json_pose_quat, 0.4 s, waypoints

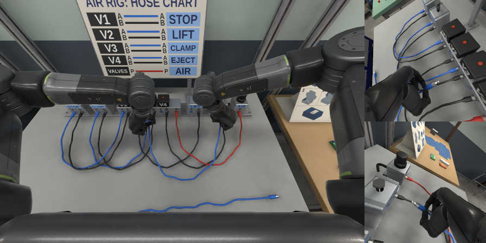R 404 -163 937, 11 5 -99, -18 -98 -7, 0, tips 18 38 105, 19 54 107, 7 45 63, -10 43 56, -22 42 51. L 384 134 946, 17 -37 -91, 17 -90 40, 0, tips 18 -38 106, 19 -54 107, 6 -45 63, -10 -43 56, -22 -41 51. Base. Head 0 54. Camera 71 0 1424, 58 0 -82, 0 -100 0
{"right": {"position": [0.404, -0.163, 0.937], "rotation": [0.032, -0.994, 0.092, -0.052], "gripper": 0.000, "thumb": [0.018, 0.038, 0.105], "index": [0.019, 0.054, 0.107], "middle": [0.007, 0.045, 0.063], "ring": [-0.010, 0.043, 0.056], "little": [-0.022, 0.042, 0.051]}, "left": {"position": [0.384, 0.134, 0.946], "rotation": [0.199, 0.972, 0.100, 0.069], "gripper": 0.000, "thumb": [0.018, -0.038, 0.106], "index": [0.019, -0.054, 0.107], "middle": [0.006, -0.045, 0.063], "ring": [-0.010, -0.043, 0.056], "little": [-0.022, -0.041, 0.051]}, "base": [0.000, 0.000, 0.000], "head": [-0.001, 0.944]}

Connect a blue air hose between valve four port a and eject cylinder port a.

{"right": {"position": [0.432, -0.157, 0.894], "rotation": [0.027, -0.999, 0.020, 0.021], "thumb": [0.021, 0.060, 0.090], "index": [0.024, 0.033, 0.092], "little": [-0.022, 0.042, 0.050]}, "left": {"position": [0.408, 0.099, 0.935], "rotation": [0.208, 0.977, 0.036, -0.007], "gripper": 0.001, "thumb": [0.021, -0.060, 0.090], "index": [0.024, -0.033, 0.092], "ring": [-0.010, -0.042, 0.056], "little": [-0.021, -0.041, 0.051]}, "head": [-0.003, 0.943]}
